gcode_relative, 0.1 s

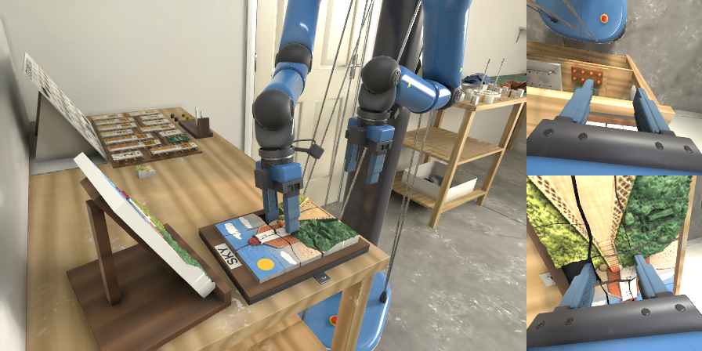R 457 259 41, -1 25 -97, -3 97 25, 59. L 219 236 91, 0 0 -100, 0 100 0, 60. Base. Camera 793 708 416, -48 -76 -44, -86 51 5

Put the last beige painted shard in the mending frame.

T1 G91 G1 X-0.1 Y-0.2 Z11.7
